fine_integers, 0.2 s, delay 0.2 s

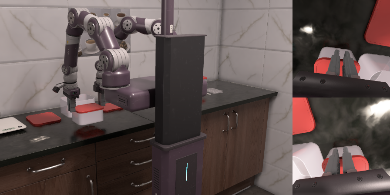R 437 50 933, 10 -1 -100, -100 -1 -10, 13. L 438 231 933, 11 -3 -99, 99 1 11, 13. Base. Camera -1079 870 1411, 78 -58 -25, -60 -80 0
43729,5028,93347,-21827,21707,-1153,1303,43787,23074,93290,21407,21524,841,1296,0,0,0

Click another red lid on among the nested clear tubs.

44029,6006,94605,-21752,21458,-858,1275,43889,22284,94231,21325,21477,445,1281,5,15,-1
